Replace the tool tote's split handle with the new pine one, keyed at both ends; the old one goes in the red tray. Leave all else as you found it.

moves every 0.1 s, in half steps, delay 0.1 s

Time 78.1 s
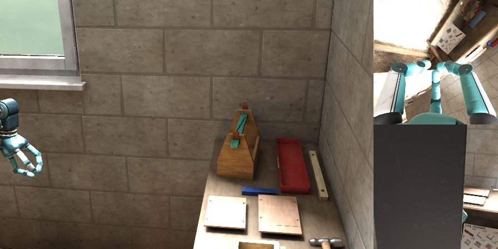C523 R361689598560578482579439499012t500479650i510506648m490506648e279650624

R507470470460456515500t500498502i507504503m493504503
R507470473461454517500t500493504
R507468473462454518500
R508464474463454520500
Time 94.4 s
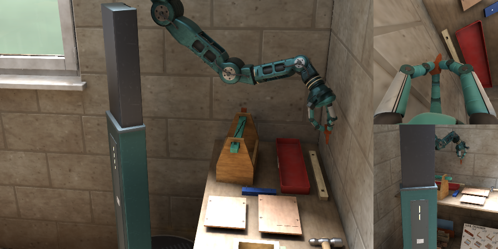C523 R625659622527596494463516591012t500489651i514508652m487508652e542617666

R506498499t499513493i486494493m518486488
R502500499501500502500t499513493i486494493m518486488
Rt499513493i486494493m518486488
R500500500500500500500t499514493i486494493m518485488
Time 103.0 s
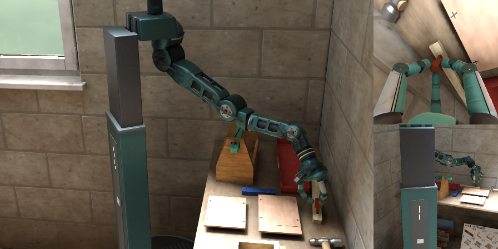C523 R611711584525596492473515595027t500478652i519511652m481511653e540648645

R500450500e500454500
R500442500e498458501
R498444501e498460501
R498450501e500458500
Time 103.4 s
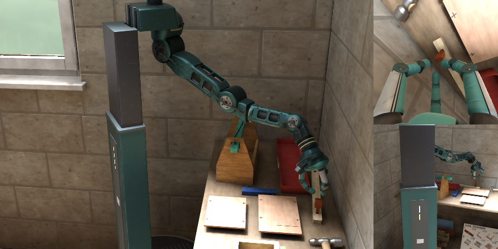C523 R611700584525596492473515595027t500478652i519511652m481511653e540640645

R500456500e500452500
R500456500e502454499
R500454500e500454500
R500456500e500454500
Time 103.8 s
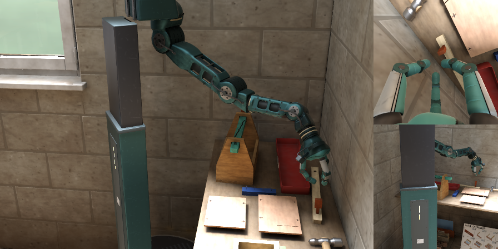C523 R611691584525596492473515595027t500478652i519511652m481511653e540631645

R500456500e500454500
R500456500e500456500
R500456500e500456500
R498456501e500456500
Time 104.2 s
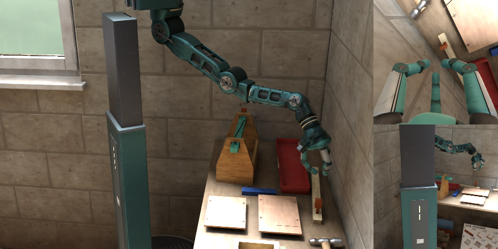C523 R611681584525596492473515595027t500478652i519511652m481511653e540621645

R498454501e500456500
R501452502e500454500
R501454502e502454499
R500460500e502452499
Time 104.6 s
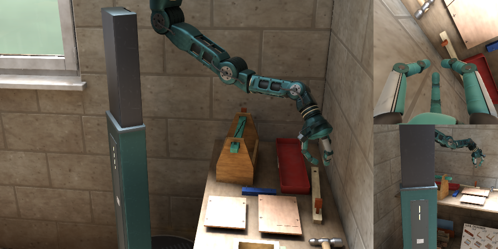C523 R611672584525596492473515595027t500478652i519511652m481511653e539612645

R500470500e503450498
R500480500e502464499
hold
hold
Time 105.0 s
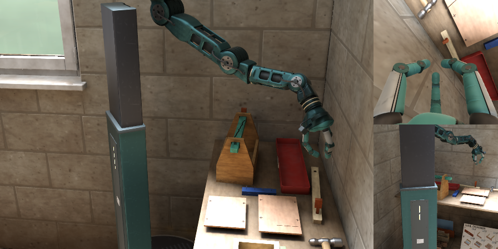C523 R611666584525596492473515595027t500478652i519511652m481511653e540602645

hold
hold
hold
B498500500
B489500500
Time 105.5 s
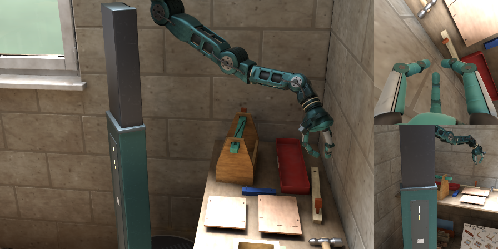C523 R611666584525596492473515595027t500478652i519511652m481511653e540602645

B474500500
B463500500
B463500500
B474500500
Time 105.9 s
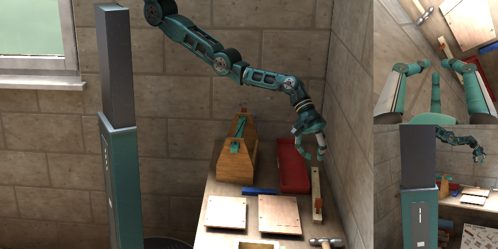C523 R602667580525597492473515595027t500478652i519511652m481511653e532602642

hold
hold
hold
R509506515 B499500500
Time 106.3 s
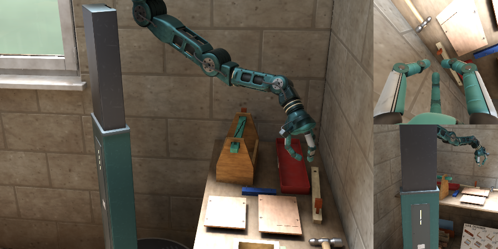C523 R596666578526596492474515595027t500478652i519511652m481511653e525603639

R488498523499500498500
R472494543495500496500
R473496563492502495500
R481504589490502495500
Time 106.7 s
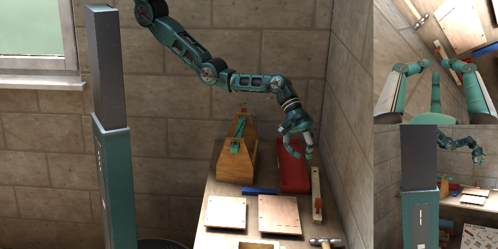C523 R594666584527596490474517595027t500478652i519511652m481511653e522612644

R487508606490500495500t500499500i502501501m499501500
R483508611491500494500t500498500
R475506609495500491500
R470504605498500492500
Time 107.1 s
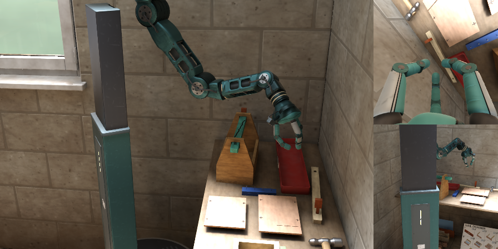C523 R591667606531594483476525594030t500477652i520512653m480511653e512630659

R471502606500500493500
R477502608500498493500
R479506608501498495500
R479506608504498495500
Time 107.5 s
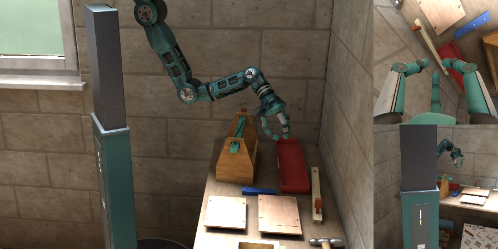C523 R584668628537591483477527593031t500476652i521512653m480512653e501640672

R477504608507498496500
R473502605510498497500
R474502604510498497500
R474502604511498498500
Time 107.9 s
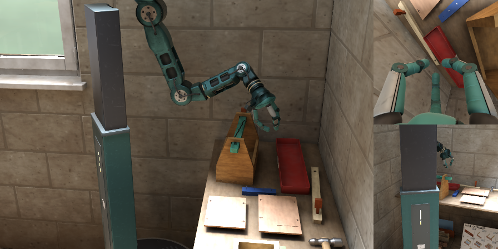C523 R579669650540591487477524594031t500476652i521512653m480512653e492644681

R477502608512496500500
R478502607513496502500
R477504605511498503500
R477502605509498504500
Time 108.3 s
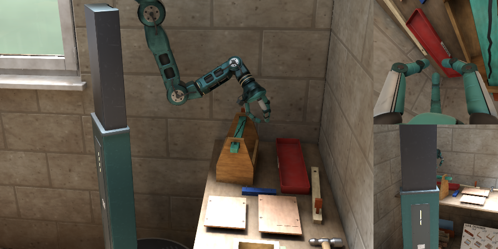C523 R574669673540591495475517595031t500476652i521512653m480512653e487646686

R476502606509498506500
R476502606509498506500
R478504607506498506500
R478504607502500508500
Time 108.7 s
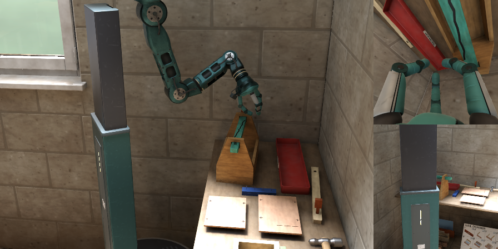C523 R569670695538593500473511596031t500476652i521512653m480512653e486646692

R478504607498500508500
R480504594495500508500
R483502576495500508500
R488502554496500505500
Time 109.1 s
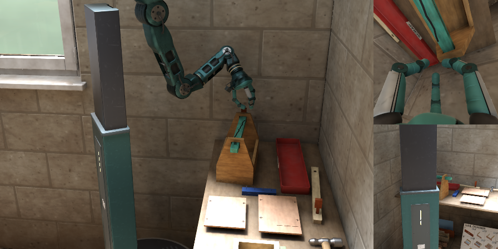C523 R565670713533594498473512596031t500476652i521512653m480512653e489644700

R492502533498500504500
R496502516
R500500507498500501500
hold
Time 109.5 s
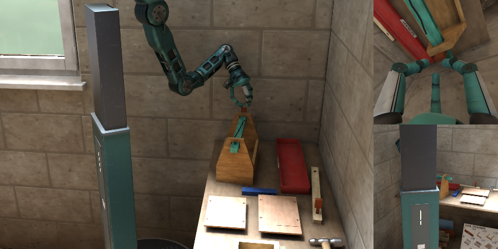C523 R563671722531595496473513595031t500476652i521512653m480512653e491643705

hold
R499508498499500503500
R499516498
R500526496498500504500
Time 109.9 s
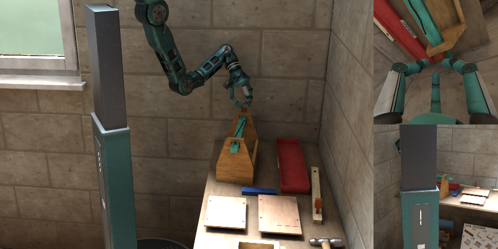C523 R563672722530595494473514595030t500476652i520511652m480512653e491642705

R500536496498498504500
R501540495i505503503
R504542495499500503500i510506506
R505540497i516509509
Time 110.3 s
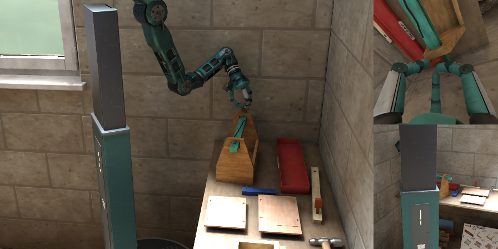C523 R562675722529596494472514595022t500476652i509505645m480512653e491642705

R505536497t500502500i515509511m503498500
Rt500505500i513507512m505497500
Ri513507512
R503528498t500505500i514508513m505497500
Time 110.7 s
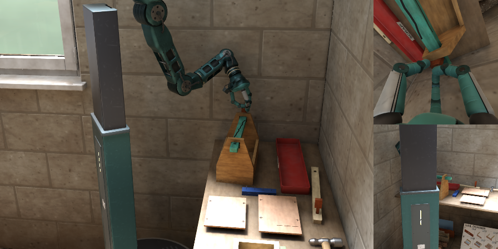C523 R562677722529596494473514595013t500478652i501500640m482510653e491643704

R503526498t500499500i514508513m505497500
Ri514508514m505497500
Rm505497500
Ri515508514m505497500
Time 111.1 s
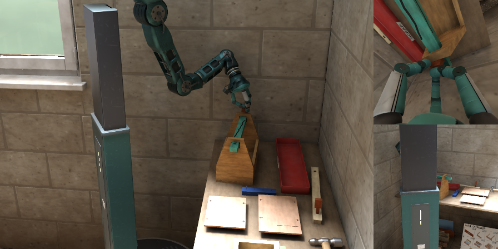C523 R562677721529596494473514595011t500478653i495497639m488507653e491643704

Ri514508514m505497500
Rm506497499
Ri514508514m501499499
Ri513508513
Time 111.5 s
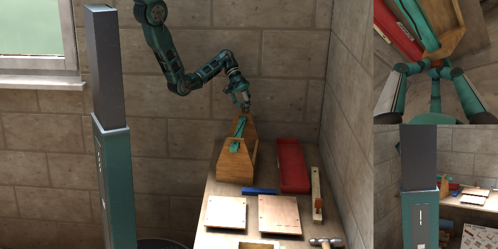C523 R562678721529596494473514595011t500478653i492495639m492505654e490643704

Ri513508513
Rt500501500i517510513m503498499
Rt500509497i510506509m512493493
Rt500516493i503502504m521488486
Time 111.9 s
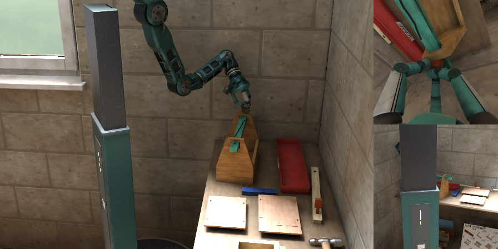C523 R562678721529596494473514595013t500478653i489494639m492505653e490643704

Rt500520489i497499498m526485479
Rt500519490i498499499m525486480
Rt500519490m525486481
Rt500516492i502501503m520488485
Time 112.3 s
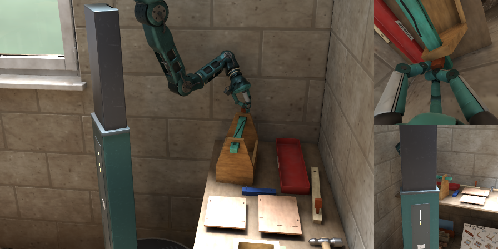C523 R563680722528596494472514595004t500488648i484491635m500500648e490643704

Rt500508496i506503507m515491489
Rt500508496i504502506m517490487
R495500499499500491500t500509495i504502505m517490486
R495498499497500483500t500513494i499500503m522487484
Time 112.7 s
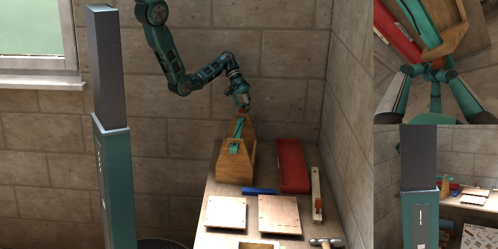C523 R563680721528596494472514595003t500492648i483490635m501499648e490643704

R495490499496500486500t500515495i498499503
R497480499t500515494
R498474501i499500502m523487482
R500472500t500479507i524514517m497502502
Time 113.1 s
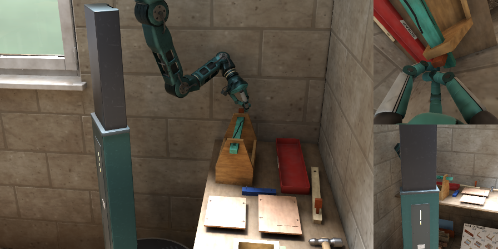C523 R562677721536593492474518595007t500490651i480488636m502499651e487644703

R500472500t500440503i524514516
R500476500t500440500
R500488500t500454495
hold
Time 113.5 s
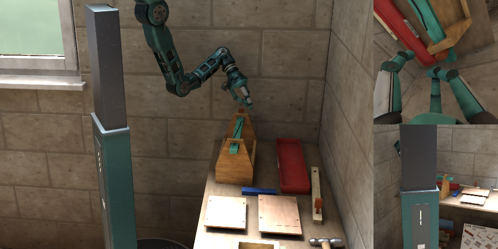C523 R562672721535593492474518595040t500435655i489494642m494504655e488644704

Rt500494499
R500500500t500502500i518511509
R499494498501500502500t500509500i527516507
R496488498502500503500t500514500
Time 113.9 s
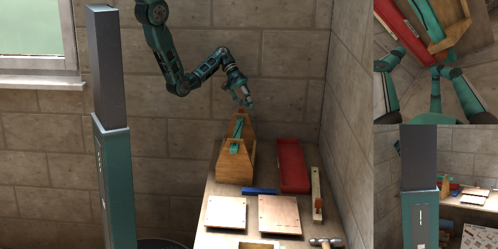C523 R562672721535593492474518595041t500426653i499500648m490506657e488644704

R495484496501500506500t500516500
R495482496502500508500t500517500
R495484496502500508500t500515500
R496486498502500508500t500512500
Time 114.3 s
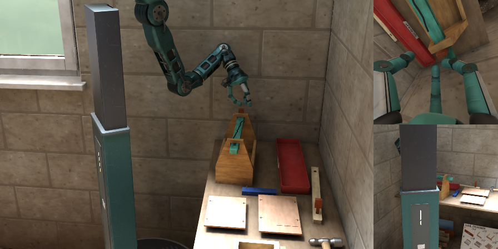C523 R561669721532595493473516595038t500443653i520511652m498501653e490643704

R496490498t500512500
R499496498t500512500
Rt500512500
Rt500512500
